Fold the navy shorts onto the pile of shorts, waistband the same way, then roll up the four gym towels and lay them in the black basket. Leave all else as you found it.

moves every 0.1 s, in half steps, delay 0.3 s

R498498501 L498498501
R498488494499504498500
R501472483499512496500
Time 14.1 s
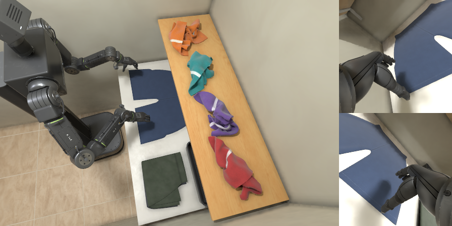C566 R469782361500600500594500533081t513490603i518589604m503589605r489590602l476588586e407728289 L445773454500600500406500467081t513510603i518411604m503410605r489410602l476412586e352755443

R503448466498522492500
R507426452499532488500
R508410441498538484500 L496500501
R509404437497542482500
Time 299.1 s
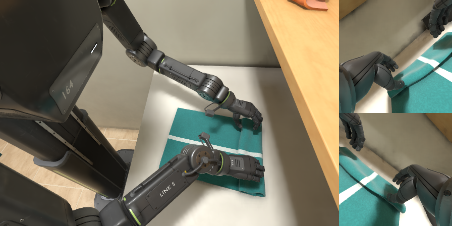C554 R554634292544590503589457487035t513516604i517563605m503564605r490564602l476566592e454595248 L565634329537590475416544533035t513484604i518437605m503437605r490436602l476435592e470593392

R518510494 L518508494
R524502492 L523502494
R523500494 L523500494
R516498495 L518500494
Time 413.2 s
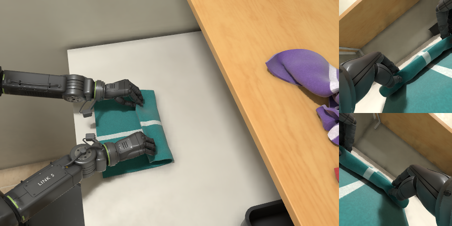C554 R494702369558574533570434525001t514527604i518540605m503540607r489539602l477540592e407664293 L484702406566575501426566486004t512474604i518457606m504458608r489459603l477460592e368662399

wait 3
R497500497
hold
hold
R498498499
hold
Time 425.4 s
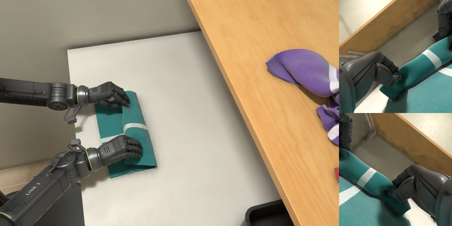C554 R485700366568564537561424520006t513524604i518543606m503542608r489539603l477540592e411662282 L474700403577564503437576486001t514471603i519457606m502457608r489460603l477460592e359659391

L498500500
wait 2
R493498498500500500500 L493500498499500502500
R489500497499500502500 L487500497
R480500495497500505500 L480500495500500506500
R473500492496500507500 L473500492498502509500
R471502491495500512500 L471502491499502513500
R471504491493498514500 L471504491498502517500
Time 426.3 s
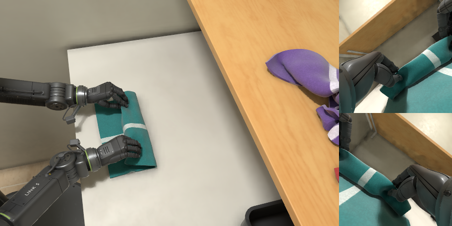C554 R484700366567565536562424521006t513524604i518543606m503542608r489539603l477540592e410662282 L473700403576565503436575486001t514471603i519457606m502457608r489460603l477460592e358659391

R476504494493498514500 L476504494498502517500
R483504496495498514500e471498499 L483504496498502515500
hold
L496502499
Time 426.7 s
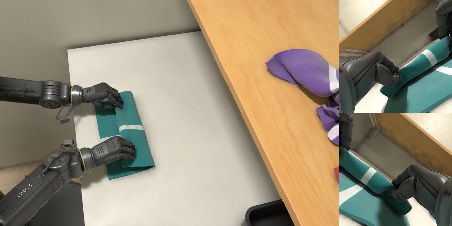C554 R480701365562570534567429523006t513524604i518542606m503542607r489539603l477540592e406662280 L468701402571571501430570486001t514471603i519457606m502457607r489460603l477460592e354658392

hold
hold
R491502496493500514500t505542477i496474485m502485490 L496500499498500515500t505461477i495526485
R484502494486498528500t503533485i498485492m501494494r500503499l498506501 L491500498498502532500t503471486i497516492m502507494r500495500l497494501
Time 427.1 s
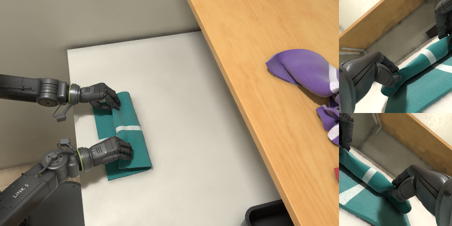C554 R478701364559574534570433525006t513523604i518542606m503542607r490539602l477540592e403662280 L467701401567574500427567486001t514471604i519457606m502457607r489460603l477460592e352657393

R480498495481498540500t500510498i499506500m500512499r499518502l497516502 L486498495494504543500t500495498i499493500m501490498r499485501l497481502
R481496497480496544500t499491500i500521500m500523499r499524501l499526500 L484496496496504549500t499515501i500477500m501480498r500477501l499475500e496498573
R485496498479494547500t500486501i500520500m501519499r500523499l501520499 L486496495494504549500t498519501i499478499m500478499r500479499l503478499
R490498501479494547500t500484500i500520498m501517498r501514498 L493496498494504551500t499520501i498481498m500484499r502487498
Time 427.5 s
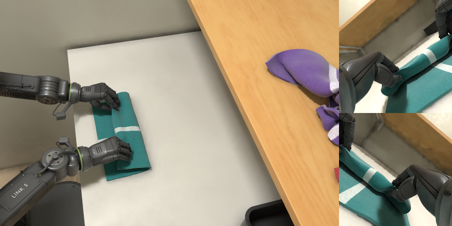C554 R476702363552580531575440528007t513523604i517543606m503544607r489541602l476543593e401662280 L466702401560580499421559486003t514471604i519456606m503455607r489457603l475457593e351657395

R496498501479494547500t500492500i500510499m501507499l502506499 L498498499494504549500t500509500i499493499m500493499r501494498l502494499
R499498502479494547500t500499500i500503500m500502500 L500498498494506551500t500502500i500499500m500499500
R499496502479494547500i500498500 L502498500494506549500t500499500
R500496502480494544500 L502496500494506549500
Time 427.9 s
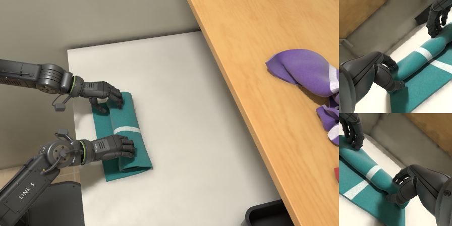C554 R474702363530593522587464535043t513511605i517567605m503567605r489566602l476566592e404662279 L463702401536593496407535486043t512489605i517432605m503433605r489435602l477432592e352657407

R500490502485494537500m500499500e556498517 L502490500495504538500t500499500
R502484501488496526500e545498513 L504484499497504528500
R504476501492498518500 L506476500499502519500
R509470502495498512500m500499500 L511468501499502513500
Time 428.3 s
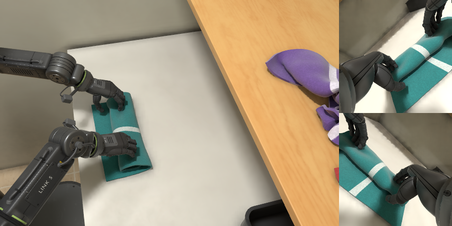C554 R473702363505599512591490540043t513511605i517567605m503568605r490567602l477569592e414662280 L463702400510599492401509488043t513489604i518433605m503433605r489433602l477431592e361658415

R522464505496500509500 L520462505500500508500
R533462510 L533460510499500504500
R547466513 L547468513
R549476514500500500500 L551478514
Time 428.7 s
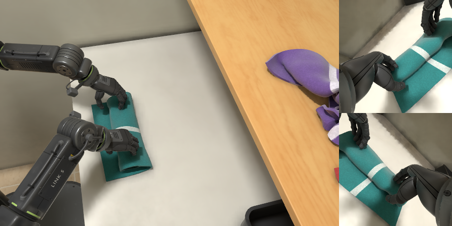C554 R474698363495600507591502541043t513512605i517567605m503567605r490567602l477569592e420662282 L464698400499600491401498489043t513488605i518433605m503433605r489433602l477431592e367660418

R538486511 L538486511
R520492505 L520492505
hold
hold
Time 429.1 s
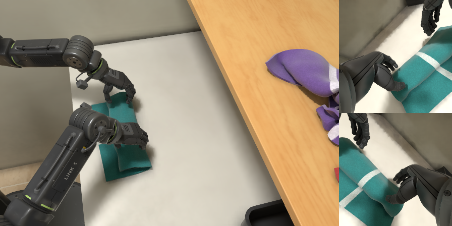C554 R481694365493600506591504541043t513512605i517567605m503567605r490567602l477569592e426661286 L471694402497600491401496489043t513488605i518433605m503433605r489433602l477431592e375661419

hold
R500500500
R502500500 L502500500
R502500501 L504500499 B499500500
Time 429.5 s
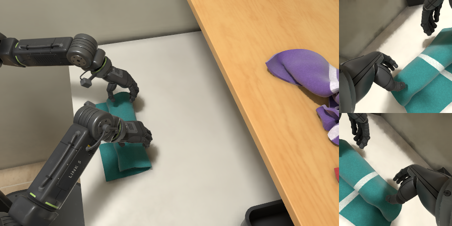C554 R483693366493600506591504541043t513512605i517567605m503567605r490567602l477569592e428661287 L472693403497600491401496489043t513488605i518433605m503433605r489433602l477431592e378661420

R506498500 L506500500 B497500500
R509498502 L509498502 B495500500
R511498501 L511498503 B493500500
R516498504 L516498504 B492500500
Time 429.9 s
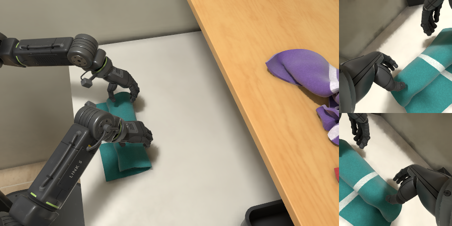C554 R483693366493600506591504541043t513512605i517567605m503567605r490567602l477569592e428661288 L473693403497600491401496489043t513488605i518433605m503433605r489433602l477431592e378661420

R520500505 L520498505 B490500500
R524500506 L524498506 B489500501
R528500505 L526500506 B488500501
R531498507 L529498507 B487500500
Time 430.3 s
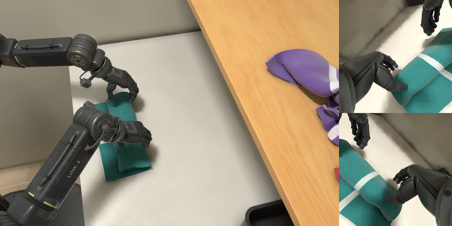C554 R482693366493600506591504541043t513512605i517567605m503567605r490567602l477569592e427661288 L472693403497600490401496489043t513488605i518433605m503433605r489433602l477431592e377661419

R533498508 L533498508 B486500500
R535496510 L535498510 B485500500
R535498510 L537498509 B484500501
R539498509 L539498509 B483500501
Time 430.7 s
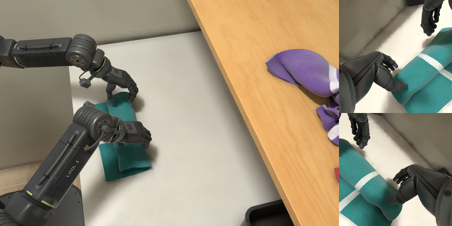C554 R482693366493600506591504541043t513512605i517567605m503567605r490567602l477569592e425660289 L472693403497600490401496489043t513488605i518433605m503433605r489433602l477431592e377661418

R539498509 L540498511 B483500501
R542498510 L542498510 B483500500
R542498510 L542498510 B483500500
R544498512 L542498510 B483500500
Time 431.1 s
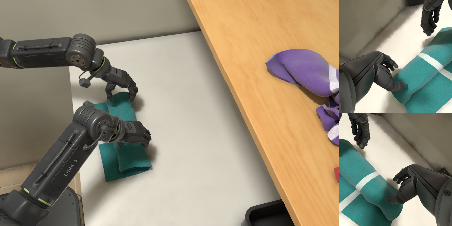C554 R482693366493600506591504542043t513512605i517567605m503567605r490567602l477569592e423659290 L472693403497599490401496489043t513488605i518433605m503433605r489433602l477431592e376661417

R542498510 L540498511 B483500501
R540498511 L540498511 B483500501
R537498509 L538498511 B483500500
R537498509 L537498509 B484500500
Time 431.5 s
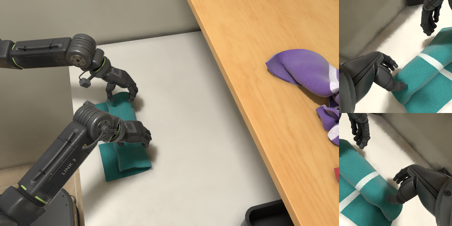C554 R482693366493600506591504542043t513512605i517567605m503567605r490567602l477569592e421657292 L472693403497599490401496489043t513488605i518433605m503433605r489433602l477431592e376660415

R535498508 L537498509 B485500500
R535498508 L535498508 B486500501
R533498508 L533498508 B487500500
R529498507 L529498507 B489500500
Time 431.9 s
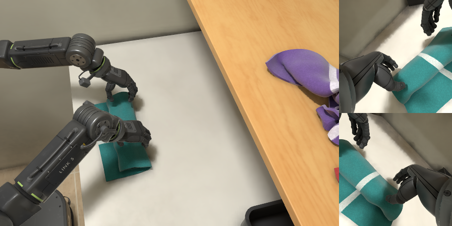C554 R482693366493600506591504542043t513512605i517567605m503567605r490567602l477569592e418655293 L471693403497599490401496489043t513488605i518433605m503433605r489433602l477431592e375658413

R524498506 L524498506 B490500500
R522498505 L522498505 B491500501
R517500504 L517498504 B492500500
R513498503 L513498503 B494500500
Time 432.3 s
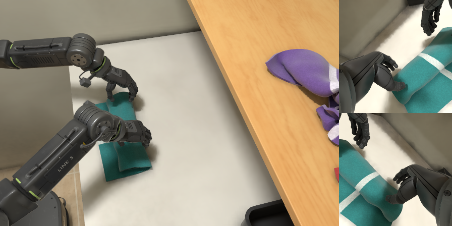C554 R482693366493600506591504542043t513512605i517567605m503567605r490567602l477569592e416653295 L472693404497599490401496489043t513488605i518433605m503433605r489433602l477431592e375657412

R509498502 L509498502 B496500500
R506498500 L506500500
hold
hold
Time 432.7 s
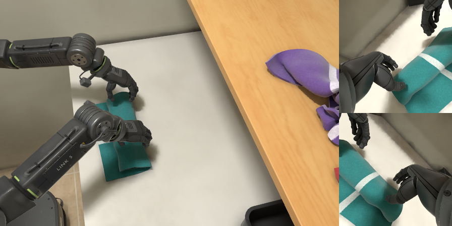C554 R482693366493600506591504542043t513512605i517567605m503567605r490567602l477569592e415651296 L472693404497600490401496489043t513488605i518433605m503433605r489433602l477431592e375655411

hold
hold
hold
Lt507497501i500495500m500499500
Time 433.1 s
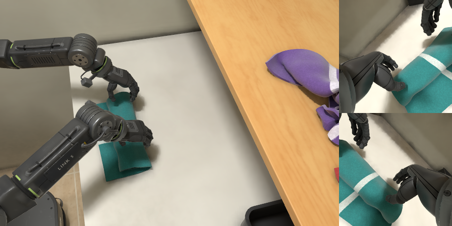C554 R483693366493600506591504542043t513512605i517567605m503567605r490567602l477569592e415651296 L473693404497600490401496489043t513488605i518433605m503433605r489433602l477431592e376655411

Lt529482497i501484499m500490501r500494501l499499499
Lt543463485i503464490m500468500r499481501l497492498
Lt537447470i504459482m500454491r497458490l494482493
Lt509442462i503465479m500452480r496456482l492472485
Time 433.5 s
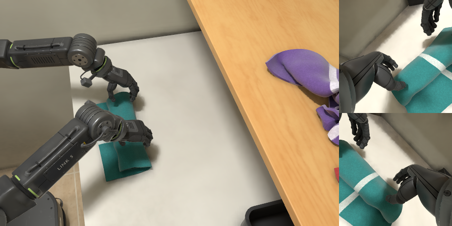C554 R483693366493600506591504542043t513512605i517567605m503567605r490567602l477569592e415651296 L473693404497600490401496489043t517487605i518430605m503432606r489433602l477431592e376655411

Lt490457470i502481485m500469481r497468481l493475483
Lt486476483l496486488
Lt494493495i500497496m500496495r499494494l498494493
Lt496498500i500498498m500498497r500497497l499497497
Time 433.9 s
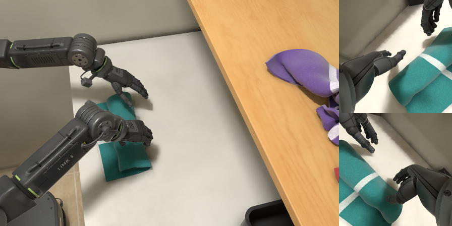C554 R483693366493600506591504542043t513512605i517567605m503567605r490567602l477569592e415651296 L473693404497600490401496489033t560427572i522385587m503380594r486388591l470408582e376655411

Rt507504500i501505500m500502500 Lt498499500m500499498
Rt530519497i502519498m500510501r500506501l500502499
Rt544538485i503538489m500532500r499518501l497508498 Ll500500499
Rt537553470i504544480m500546491r497541490l494518493 Ll500501500
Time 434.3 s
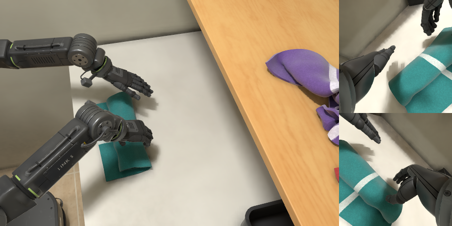C554 R483693366493600506591504542043t513512605i517567605m503567605r490567602l477569592e415651296 L473693404497600490401496489026t548413563i522379581m503371586r485379582l467397572e376655411

Rt508557462i503533479m500548480r496544482l492524488
Rt490543469i502516487m500531481r497532481l493522486 Ll500501501
Rt488522484i501506493l496514490 Ll500498498
Rt492508494m500504495r499506494l498507494
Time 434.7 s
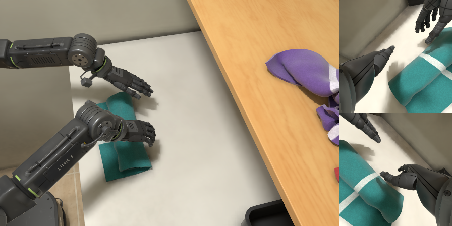C554 R483693366493600506591504542041t561555586i521610592m503606603r488598599l473581588e415651296 L473693404497600490401496489025t547413562i522379581m503371585r485378582l467398573e376655411

Rt495502500m500502497l499505494 Lm500500501
R495504497501500496500t497501501m500501499 L495504497503500495500l500500499
R490510494503500487500 L490510494505500488500l500500499
R485522491505502478500t500501500 L485522489509498479500
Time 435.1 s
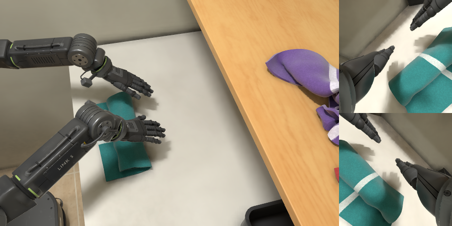C554 R483693366493600506591504542025t549587562i523620582m503628587r485621583l467600575e415651296 L473693404497600490401496489025t547413562i522379581m503371585r485378582l467397572e376655411

R481534488507502469500m500500499 L483532488511498470500e446520491
R483542490507502463500t499501499 L482542486514498464500e441520496
R485548491508502459500t500501500 L486548487513498462500e444518491
R493550496508502459500t495502500m500501498 L493552489513498462500e455514487
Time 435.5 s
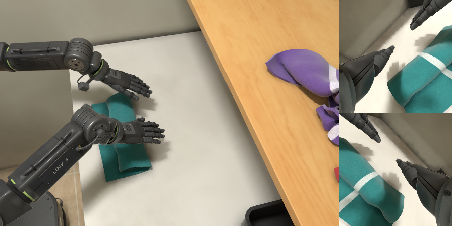C554 R482695366500600508591496541025t547587563i523620581m503629586r485622582l467603571e413652295 L472695403504600493401503488025t547413562i522379581m503371586r485378582l467397571e373656410

R500552498511502460500t497501500l500500501 L502552491511500462500e470512479
R511550501512500464500t497501500 L513550495510500465500e489508474
R522548507513500468500t501500500l499500500 L523546500506500467500
R521546509510498475500t503499500 L521546503506500474500
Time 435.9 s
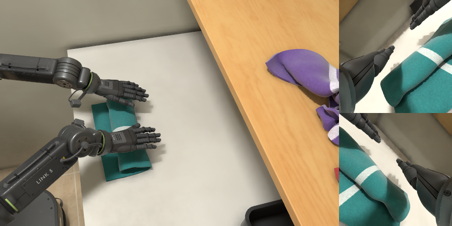C554 R481703365522597512588475539023t545588562i523620581m503627588r485622582l467603571e404657292 L471703402525597501404525488025t547413562i522379581m503371586r485378582l467397571e364660409

R512546507508500483500 L515544500503500481500
R500542502505500488500e490498535 L504540499503500487500
R496532501l501500500 L498532499502500491500
R496520499t501500500 L497520497
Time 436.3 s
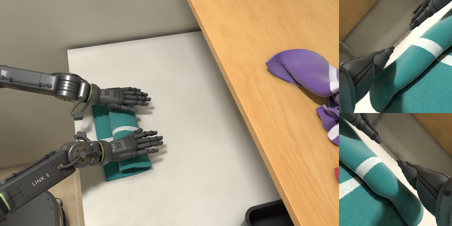C554 R485710366538591517583458538023t546588562i523620581m503627589r485622582l466603572e399659297 L475710402541591504410541489025t547413562i522379581m503371586r485378582l467397571e363661404

hold
hold
L498500500
Rt498500500
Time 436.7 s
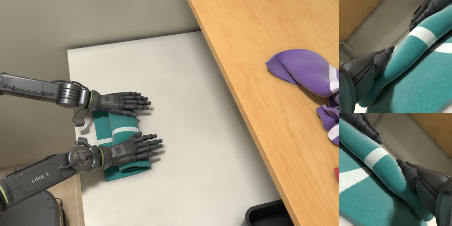C554 R485716366542589519581454537024t548587562i523620581m503627589r485622582l467603572e398659301 L475716402546589505412546489025t547413562i522379581m503371586r485378582l467397571e364661399

hold
Rt498500501
Lt499500501
R493498496t497501500 L493498498
R484498494e496506483 L484498496
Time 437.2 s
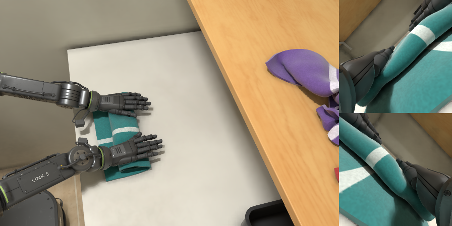C554 R485716366542589519581454537024t548586562i523620581m503627589r485622582l467603572e398658302 L475716402546589505412546489025t547413562i522379581m503371586r485378582l467397571e365661398

R473498490t501499499e491508471 L473498490t501501500
R462498489t501499500e483512465 L462496489
R455498487t500499500e473512466 L455496487t501500500
R451498486t499501500e467512469 L453496485
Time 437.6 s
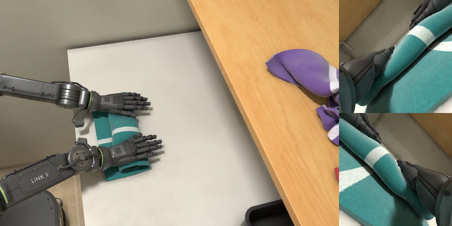C554 R484716366542589519581454537023t545588563i523620581m503627589r485622582l467603572e397659301 L474716402546589505412546489025t546413563i522379581m503371586r485378582l467397571e364661398

R451498486t500501500 L451498486
R451498486 L451500486
R451498486 L451500486
R451498486t502500500 L451498486
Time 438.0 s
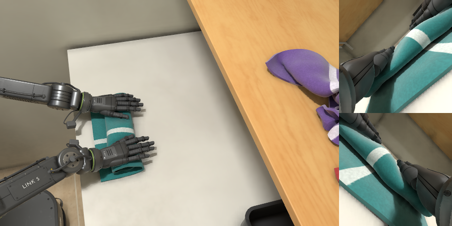C554 R478716364542589519581454537024t545587562i523620581m503627588r485622582l467603572e393661295 L468715400546589505412546489025t547413563i522379581m503371586r485378582l467397571e357663397

R453498487 L453498487
R458498488 L458498488
R465498490 L467498490
R473498490t498501501 L473498490
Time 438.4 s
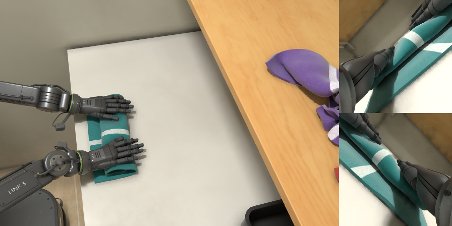C554 R470715362542589519581454537023t546588562i523620581m503627588r485622582l467603572e387662291 L460715398546589505412546489025t547413563i522379581m503371586r485378582l467397571e349663396

R484500494
R491500496 L491500496
Rt501500500
Rt502499500 L498500499
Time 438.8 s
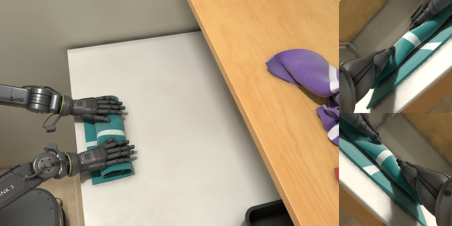C554 R464715361542589519581454537023t547587562i523620581m503627588r485622582l467603572e382663288 L455715396546589505412546489025t547413563i522379581m503371586r485378582l467397571e343663394

Rt502499500
hold
hold
hold
hold
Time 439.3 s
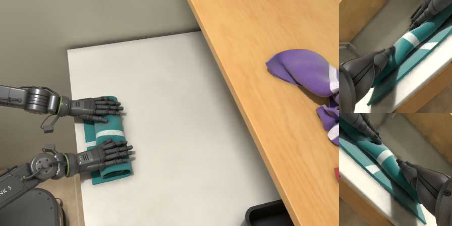C554 R463715360542589519581454537024t547587562i523620581m503627588r485622582l467603572e381663288 L454715396546589505412546489025t547413563i522379581m503371586r485378582l467397571e342663394

R498486499 L498484500
R498474499499500502500 L496468501499500502500
R496456501499500504500 L492444502
R497442503498500509500 L489430505499498504500
R498436509495502514500t499500500 L480424511500496502500
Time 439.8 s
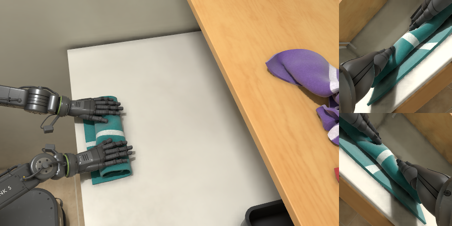C554 R463715360542589519581454537024t547587562i523620581m503627588r485622582l467603572e381663288 L454715396545589505412546489025t547413563i522379581m503371586r485378582l467397571e342663394

R499434513495504520500 L472424519500494500500
R499436521493504522500e543494506 L464428528501494498500
R498440525494504524500e545494515 L459432533501494498500
R499446529494504524500e550490520 L456434538501494498500
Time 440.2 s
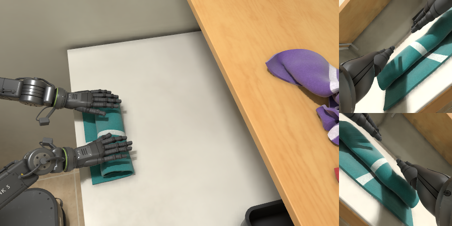C554 R463707360538591518583458537024t547587562i523620581m503627588r485622582l467603572e383663284 L452705397544590505411544488025t547413563i522379581m503371586r485378582l467397571e339663399

R500454531493506522500e554488526 L456436540500494498500
R500464531493506522500e551486530 L459436541500494498500
R499472529493506522500 L463436542501494496500
R499478529494504524500 L467432541502494493500
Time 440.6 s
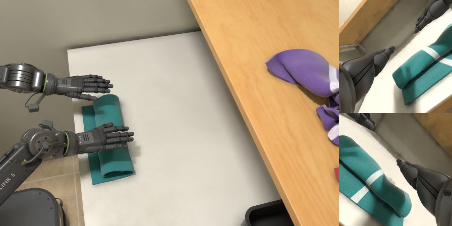C554 R463698364527595514589470535024t546587562i523620581m503627588r485622582l467603572e390662286 L446694402545589507412545486025t547413563i522379581m503371586r485378582l467397571e332661403

R500482531494504524500 L473430540502494491500
R500486533494506524500 L477428541503494489500
R501488535494506524500 L481428538503496487500
R499490535494506524500 L483426539504496484500e478482528
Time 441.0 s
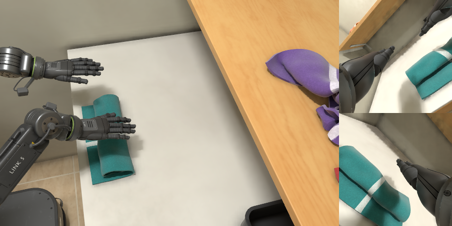C554 R463693369515598509593483533024t546587562i523620581m503627588r485622582l467603572e397660291 L440684409546588509413547483025t547413563i522379581m503371586r485378582l467397571e325658408

R499492535494506524500e534476551 L485426537504496483500e480484526
R498494533493506522500e538474544 L488430534504494484500e485486522
R502494531495504520500e540472537 L491438529505494486500e490490517
R500494525496504516500e534476529 L494450524503496489500e495492514
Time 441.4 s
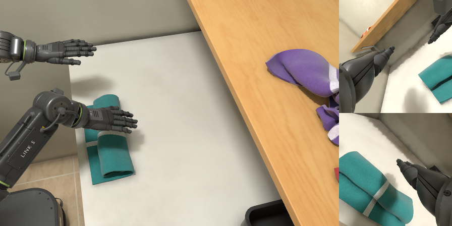C554 R463691374501600506595497531024t546587562i523620581m503627588r485622582l467603572e401658300 L437672416551585511417553481025t547413563i522379581m503371586r485378582l467397571e321655413

R500496516497502511500e528480520 L496462517502498491500
L499476511
R499498504
hold
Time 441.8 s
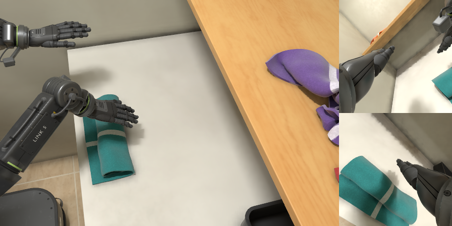C554 R463691380490599502596509528024t546587562i523620581m503627588r485622582l467603572e407654306 L436662421558580514422559480025t547413563i522379581m503371586r485378582l467397571e319653416

hold
hold
L497498497
hold
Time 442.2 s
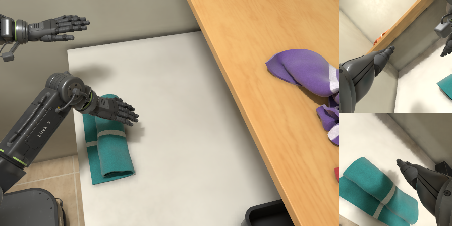C554 R463691381487599502595512528024t546587562i523620581m503628588r485622582l467603572e409652308 L436659423559579515424561480025t547413563i522379581m503371586r485378582l467397571e318653417

Rt503499501i500499502m500501499
Rt516484510i498492509m500498502r501498502
Rt518460525i497484515m500487510r502491509l501498503
Rt500436537i496477518m500473516r503482514l504495506
Rt464424533i497478514m500466514r503479514l507490510
Rt451438518i498484508r503479511l507489510
